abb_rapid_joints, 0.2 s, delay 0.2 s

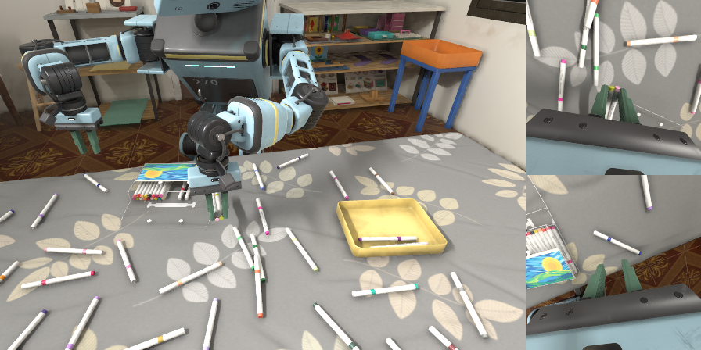R joints 134 60 -86 114 89 -91 47, 546 -297 556, -1 0 -100, 12 -99 0, 30. L joints 122 17 -69 65 65 -96 65, 725 138 515, 8 2 -100, 37 -93 1, 20. Torso joints 41. Base. Camera 1237 318 993, -81 -12 -57, -14 99 0
T_ROB_R: MoveAbsJ [134.3,60.5,-86.4,114.0,89.2,-91.5,46.7], vmax, fine, tool0;
T_ROB_R: g_MoveTo 30.0;
T_ROB_L: MoveAbsJ [122.1,17.2,-69.1,65.0,65.5,-95.6,65.2], vmax, fine, tool0;
T_ROB_L: g_MoveTo 19.9;
Set_torso [40.9];
Set_base [0.0,0.0,0.0];

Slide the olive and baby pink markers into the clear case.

T_ROB_L: MoveAbsJ [124.7,3.0,-72.6,48.9,65.2,-90.2,51.4], vmax, fine, tool0;
T_ROB_L: g_MoveTo 0.2;
Set_base [0.0,0.1,0.0];
